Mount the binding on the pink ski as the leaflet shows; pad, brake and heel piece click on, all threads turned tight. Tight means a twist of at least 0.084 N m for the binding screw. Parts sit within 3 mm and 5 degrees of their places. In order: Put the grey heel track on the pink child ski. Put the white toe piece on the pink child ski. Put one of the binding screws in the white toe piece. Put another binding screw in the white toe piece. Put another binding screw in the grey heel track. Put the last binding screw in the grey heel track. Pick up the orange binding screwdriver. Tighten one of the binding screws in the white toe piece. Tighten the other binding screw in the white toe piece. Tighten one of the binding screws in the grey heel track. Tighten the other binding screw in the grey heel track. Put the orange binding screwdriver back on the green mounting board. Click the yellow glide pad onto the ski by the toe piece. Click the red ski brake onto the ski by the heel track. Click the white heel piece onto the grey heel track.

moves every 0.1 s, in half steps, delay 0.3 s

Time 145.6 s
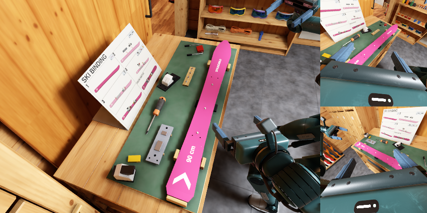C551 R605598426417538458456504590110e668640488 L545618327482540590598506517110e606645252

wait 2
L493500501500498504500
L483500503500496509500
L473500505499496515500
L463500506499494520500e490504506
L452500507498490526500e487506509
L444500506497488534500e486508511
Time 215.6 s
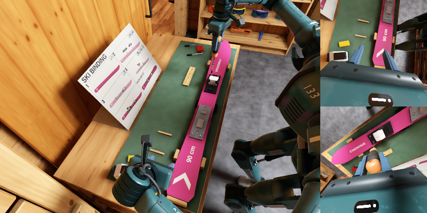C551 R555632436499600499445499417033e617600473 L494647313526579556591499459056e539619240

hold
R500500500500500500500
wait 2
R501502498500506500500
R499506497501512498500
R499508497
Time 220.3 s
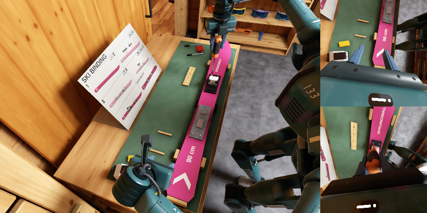C551 R555633436500600500599500515033e620591471 L493647313526579556591499459056e539619240

R498500499497392501500
R500500500498390499500e499506502
R500500500500390500500
R498500499499390502500
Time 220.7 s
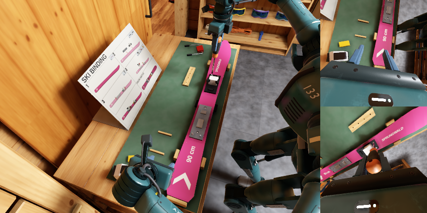C551 R555633436499600501555500583033e619593471 L494647313526579556591499459056e539620240

R500500500500390500500
R500500500500390500500
R501500498500390500500e497506501
R501500498500388500500
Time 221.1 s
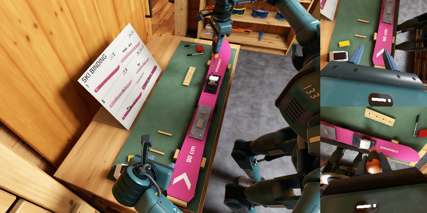C551 R555633436499600499476501597033e619596472 L493647313526579556591499459056e539619240

R501500498498390499500
R500500500498392499500
R500500500500390500500e497506501
R500500500500390500500
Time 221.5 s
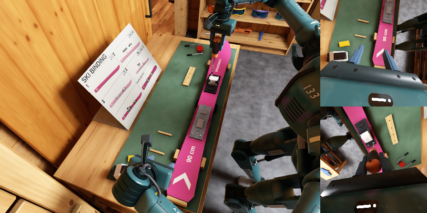C551 R555633436499600499413500548033e618598472 L493647313526579556591499459056e539619240

R501500498500390500500
R500500500500388500500
R500500500500394500500e497506501
R500508500498418499500
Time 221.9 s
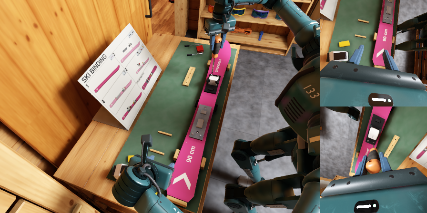C551 R555633436500600499405500470033e617600472 L494647313526579556591499459056e539619240

R501514498500448500500
R500510500500476500500
R500504500
hold
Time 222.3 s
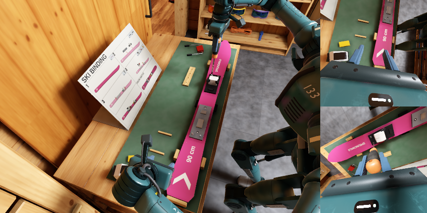C551 R555634436501600499450500413033e616602473 L494647313526579556591499459056e539619240

R500504500500500500500
R500504500500508500500
R500506500500546500500
R500506500500586500500
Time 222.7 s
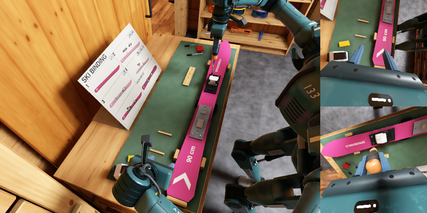C551 R555635436501600499460500408033e616602473 L494647313526579556591499459056e539619240

R500506500500604500500e511488501
R499506502500610500500
R497506501500610500500
R497506501500612500500
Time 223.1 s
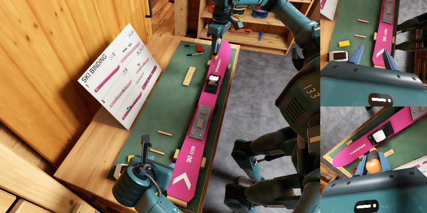C551 R555635436501600499427500432033e616602473 L494647313526579556591499459056e539619240

R499506502500612500500
R499506502500610500500e511490501
R499506502500612500500
R500506500500610500500
